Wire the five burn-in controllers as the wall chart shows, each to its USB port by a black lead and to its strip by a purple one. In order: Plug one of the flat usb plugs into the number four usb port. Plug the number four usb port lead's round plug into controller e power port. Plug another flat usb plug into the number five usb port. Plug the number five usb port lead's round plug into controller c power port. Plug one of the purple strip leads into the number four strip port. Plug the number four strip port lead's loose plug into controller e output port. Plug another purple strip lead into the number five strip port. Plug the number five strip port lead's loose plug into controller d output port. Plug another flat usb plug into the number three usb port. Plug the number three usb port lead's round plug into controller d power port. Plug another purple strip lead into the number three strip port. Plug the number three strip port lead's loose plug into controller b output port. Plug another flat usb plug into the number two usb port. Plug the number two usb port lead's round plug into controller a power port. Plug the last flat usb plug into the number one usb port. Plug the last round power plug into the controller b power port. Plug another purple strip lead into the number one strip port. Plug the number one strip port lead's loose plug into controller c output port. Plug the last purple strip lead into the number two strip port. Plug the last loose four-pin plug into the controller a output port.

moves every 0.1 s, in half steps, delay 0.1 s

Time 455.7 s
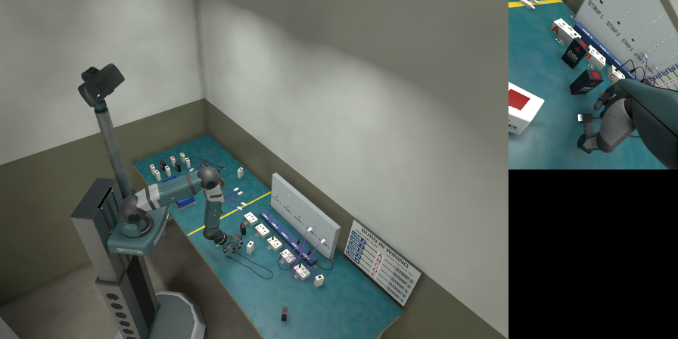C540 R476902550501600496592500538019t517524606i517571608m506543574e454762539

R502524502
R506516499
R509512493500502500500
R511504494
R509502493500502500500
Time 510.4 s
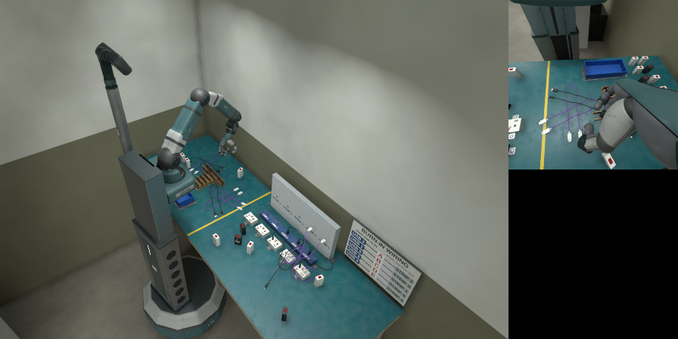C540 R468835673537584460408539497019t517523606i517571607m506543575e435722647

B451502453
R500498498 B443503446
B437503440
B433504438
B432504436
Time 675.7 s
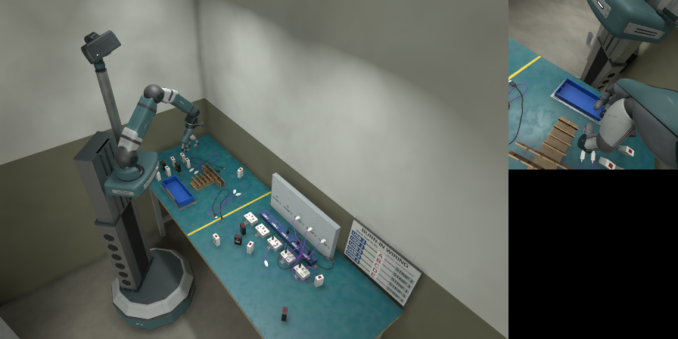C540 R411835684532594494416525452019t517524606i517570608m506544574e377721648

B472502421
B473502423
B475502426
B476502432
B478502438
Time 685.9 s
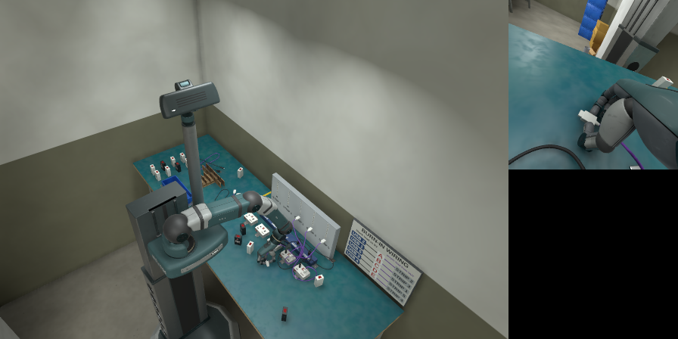C540 R521906532505597475402500480009t517525606i519553608m506544574e500785528

Rt500506499i500497497m500500497
Rm500500497
Rm500500497
Rm500500497
Ri501494497m500500497
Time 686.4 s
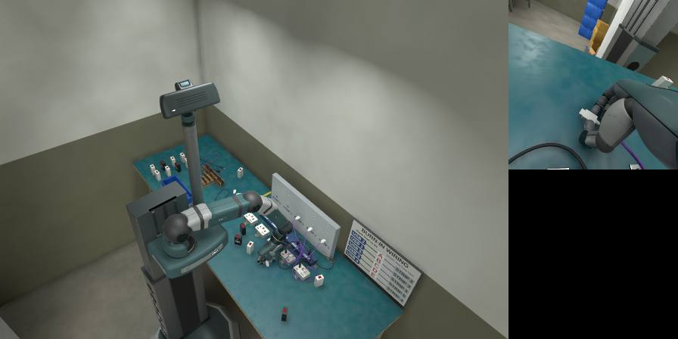C540 R521906532505597475402500480006t518529606i519556608m506544570e500785528

hold
Rm500500497
hold
hold
R496500497m500500497
R496494497
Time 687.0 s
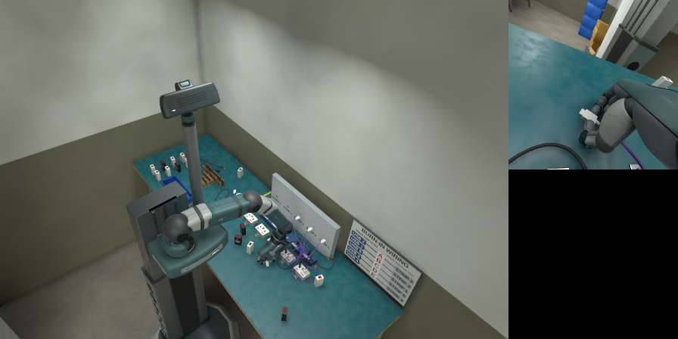C540 R521906532505597475402500480006t518529606i519556608m506544565e500785528

R498486500
R500476500t499500499i501495497m500501499
R500472500t499498499i501496498m500501500
R500472500m500500502
R500478500
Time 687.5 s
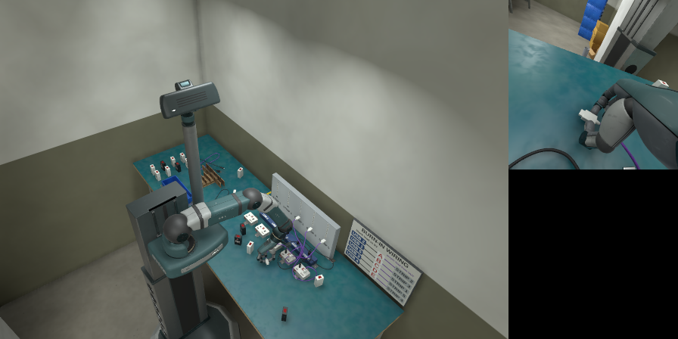C540 R521901532505597475402500480008t517527606i519555608m506545564e500779528

Rt500502500m500500503
R500496500
hold
R500500500
R496502497498502502500
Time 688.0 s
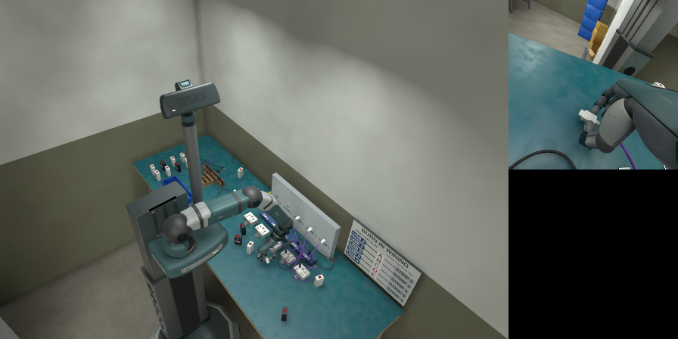C540 R521899532505597475402500480007t517528606i519555608m506545567e500778528

R489500494494506501500
R480500489488512500500
R468500483480518501500
R461504477475522502500
R459504477473522502500
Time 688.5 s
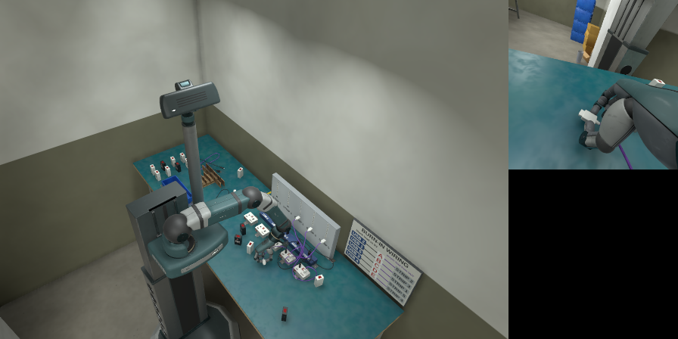C540 R514899528501592461400497492007t517528606i519555608m506545567e500779529

R459504477471522501500
R459502477471522501500
R459504477472520499500
R457504477472520499500
R461506477474518500500
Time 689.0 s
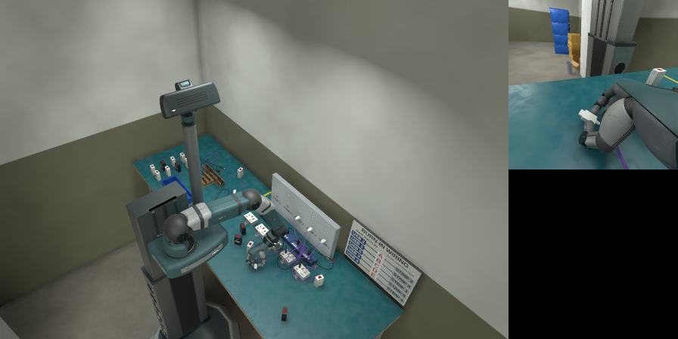C540 R503900521491579439401498512007t517528606i519555608m506545567e499784530

R471510481478514500500
R480516487484510501500
R489522494
R494522497498502500500
R492520497496502499500
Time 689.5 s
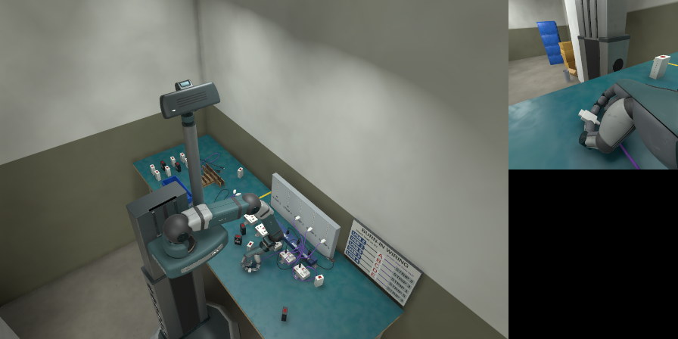C540 R498904518486571431402500519007t517528606i519555608m506545567e499791530

R487514492494504501500
R483508491489504502500
R483504491489504502500
R485504491492504501500
R491504492494502501500t499502499i500496499
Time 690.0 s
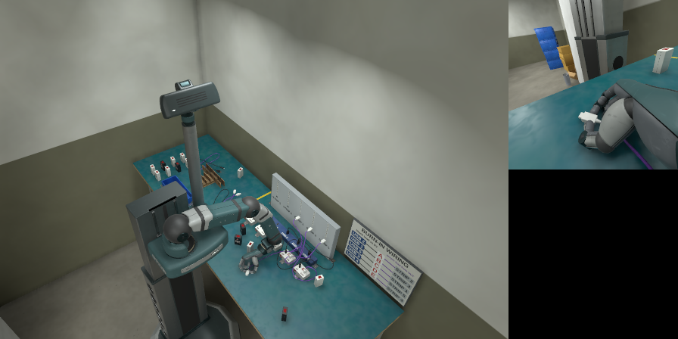C540 R494906516483565426403500523007t518528606i519555608m506544566e498795529

Rt499503498i500495498m500500499
R496504499i501495498m500500498
Rt499504498i501494497m500500497
hold
Rt500502499i501497499m500500499
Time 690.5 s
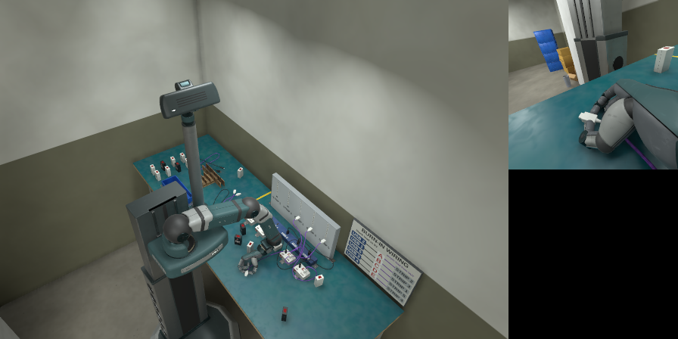C540 R494906516482564426403500524007t518528607i519555608m506545564e498795529

Rt500499500i500499500m500500502
Rt500497500i500502500m500500502
Rt499495501i499504500
Rt499497500
hold
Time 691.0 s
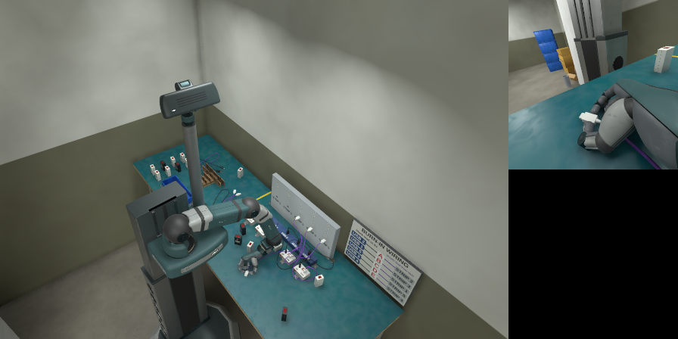C540 R494906516482564426403500524011t518525607i518558608m506544565e498795529

Rt499499499
hold
hold
Rt499499500i500502501
hold
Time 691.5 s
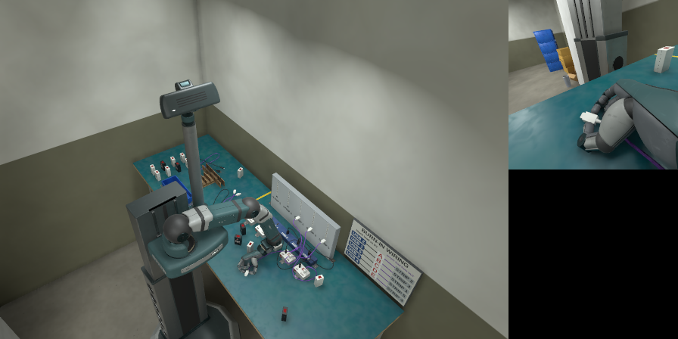C540 R494906516482564426403500524012t518524606i518558608m506544565e498795529

Rm500501501
Ri499502501
R498500502t498492501i498515500m500500503
R498494502t497491501i497517499m500500504
R498490502t497491500i497516498m500498508
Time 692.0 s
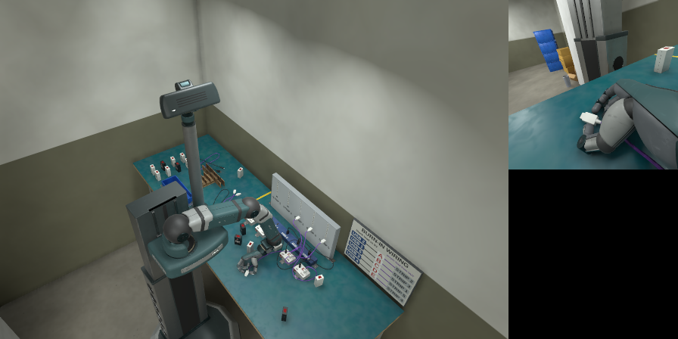C540 R494905516482564426403500524024t516518607i517570608m506544568e498795529

R500486500t499498500i499504499m500500507
R500488500500500500500t501505499i500496500m500500504
R504494503t503508500
R504502503t502507500
R502508500t501504500i500498500
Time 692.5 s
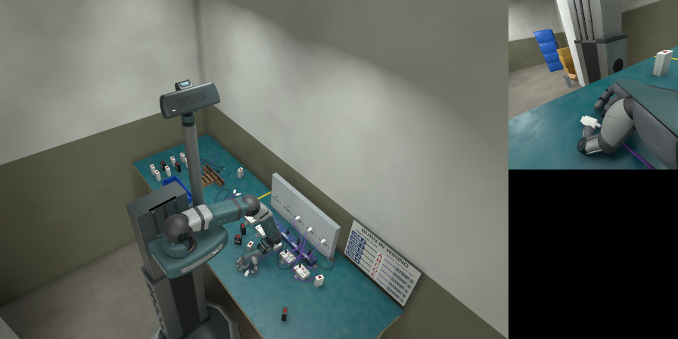C540 R494903516482564425403500523021t517522607i517571607m506544574e498793530

R500514500
R500516500
R500512500
hold
Ri500498500
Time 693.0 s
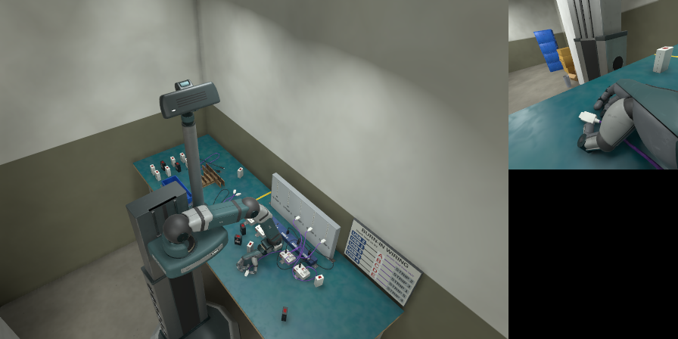C540 R494905516482564426403500523018t517524606i517570607m506544574e498796529

Rt500501499i501496499m500499498
Rt500504499i501494499m500500497
Rt500505499i501494499
Rt500505499i501495499m501500497
Rt500504499i500496499m501500497
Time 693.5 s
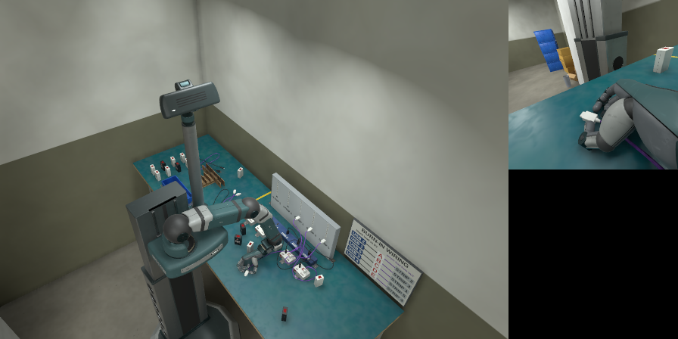C540 R494906516482565426403499523011t518528605i518564606m506545572e498796529

Rt500503499i500497499
Rt500503500i500497500m500500497
Rt500503500i500497500m500500497
Rt500504500i500496500m500500497
Ri501495499m500500497
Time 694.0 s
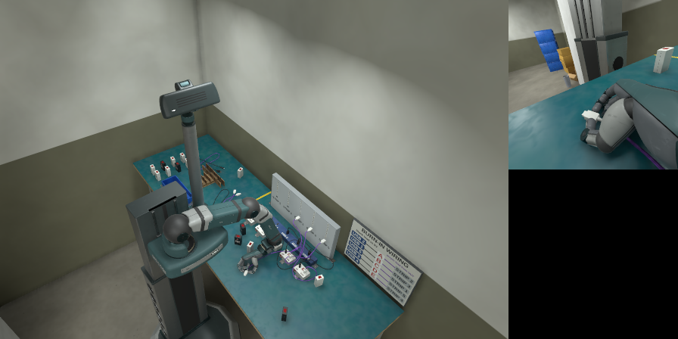C540 R494906516482565426403499523006t517532605i518561607m506545569e498796529

Rt501504499m500500497
Rt501504499m500500497
Ri501495498
Rt500505498m501500497
hold
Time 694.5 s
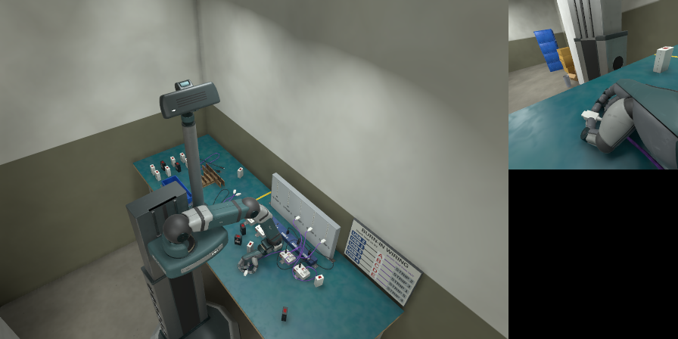C540 R494906516482564426403499523005t518533605i519561607m506546565e498796529

hold
R500502500
R500498500
R500496500
Rt500503499
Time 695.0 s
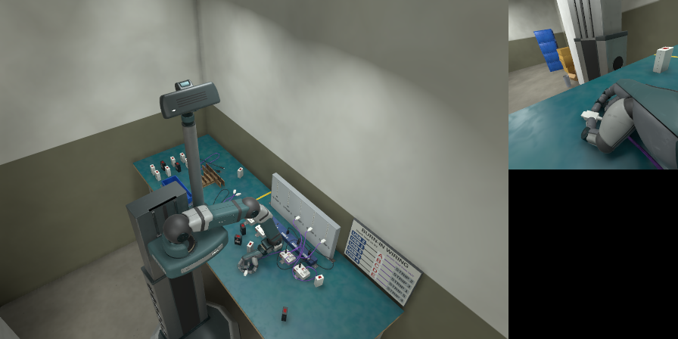C540 R495905516482564426403500524005t518534605i519561608m507546563e498795529

Rt500501500i500496499m500499500
Ri500497499m500499501
Rm500499502
R500496500t501504498i501495497m500499503
R498488500t501508496i502491495
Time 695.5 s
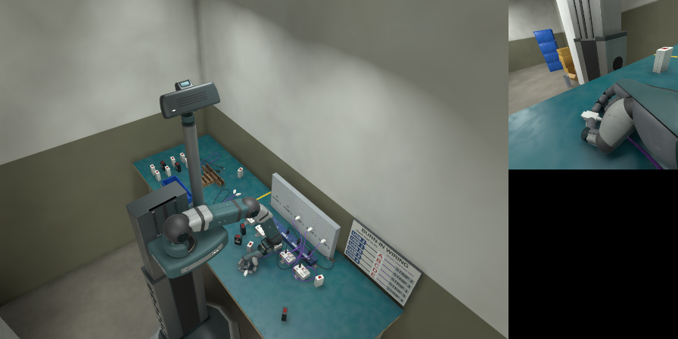C540 R494905516482564426403500524004t518533606i518561608m507544565e498795529

R500482500t501512494i502487493m499500500
R500478500m500501498
R500476500i503487493
R500478500m500501498
R498484500
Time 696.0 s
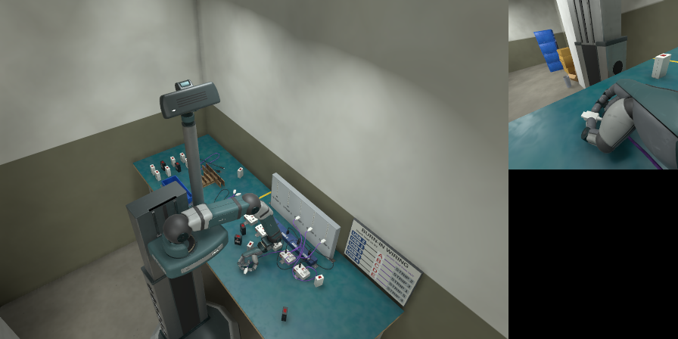C540 R494899516482564426403500523004t517534605i520560608m507545564e499789530

Rm500500499
hold
hold
hold
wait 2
R502492500503500496500
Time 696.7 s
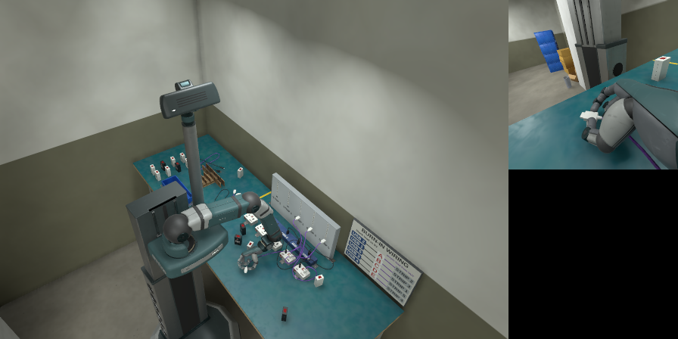C540 R494899516482564425403500523004t517534605i521560608m507545563e499788530

R502480500505500493500
R502460502509500485500
R501444504511500480500
R505430507516498474500t502513494i500486492
R505424507519498473500t502512494i500487492
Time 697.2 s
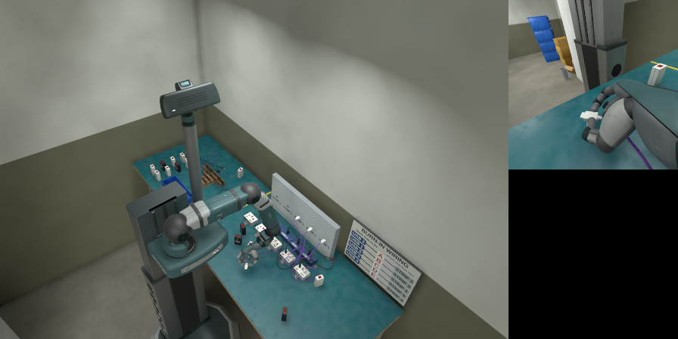C540 R495888518493573432404512523004t517534605i520560608m507545563e498767530

R507426507517502470500t503515492i502484490
R509436508515504470500t503518490i504482488
R514450511511508469500t503520488i505480486
R518462513509512469500t503523486i505477484
R520472515509516469500t504525483i506475481
